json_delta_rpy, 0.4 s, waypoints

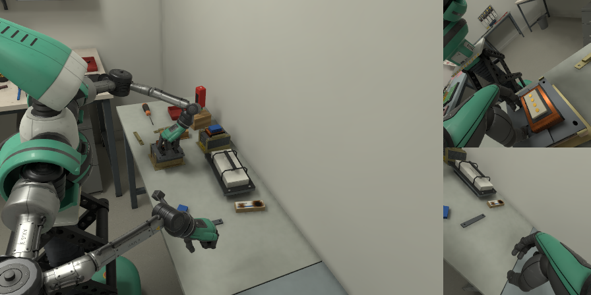R 411 -317 191, 0 0 -100, 95 30 0, 30, tips 15 25 124, 24 69 126, 6 70 125, -10 40 66, -22 39 59. L 410 281 95, -1 -1 -100, 98 20 -1, 41, tips 15 -19 124, 24 -75 125, 7 -75 125, -10 -41 64, -22 -39 58. Base. Camera 244 -912 1005, 26 76 -59, 96 -26 8

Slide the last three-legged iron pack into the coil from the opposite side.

{"right": {"position": {"x": 0.0, "y": -0.2, "z": 0.1}, "thumb": {"thumb_x": 0.1, "thumb_y": 0.5, "thumb_z": 0.4}, "middle": {"middle_x": -0.1, "middle_y": -0.7, "middle_z": 0.0}, "ring": {"ring_x": 0.0, "ring_y": 0.1, "ring_z": 0.0}, "little": {"little_x": 0.2, "little_y": 0.0, "little_z": 0.1}}, "left": {"position": {"x": 0.8, "y": -5.0, "z": 1.5}, "rotation": {"roll": 0.0, "pitch": 0.0, "yaw": 0.5}, "thumb": {"thumb_x": 0.1, "thumb_y": -0.1, "thumb_z": 0.0}, "index": {"index_x": -0.3, "index_y": 0.1, "index_z": 0.4}, "middle": {"middle_x": 0.0, "middle_y": -0.2, "middle_z": 0.0}, "ring": {"ring_x": 0.0, "ring_y": 0.0, "ring_z": 2.0}, "little": {"little_x": 0.0, "little_y": 0.0, "little_z": 2.0}}, "base": {"forward": -0.1, "left": -0.1, "turn_left": 0.0}}
